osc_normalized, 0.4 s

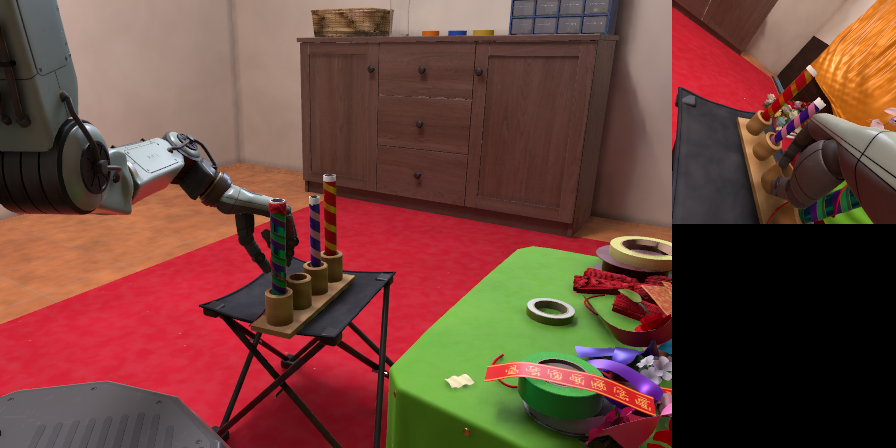R 349 392 382, 21 -12 -97, 97 14 19, 8, tips 19 37 148, 21 75 150, 8 53 88, -13 49 79. Camera 285 -566 765, 17 93 -31, 98 -18 0

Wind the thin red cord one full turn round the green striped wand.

[-0.021, 0.012, 0.130, 0.000, 0.000, 0.000, 0.88, 0.000, 0.000, 0.000, 0.000, 0.000, 0.000, 0.000, -0.002, 0.007, 0.000, 0.000, 0.000]
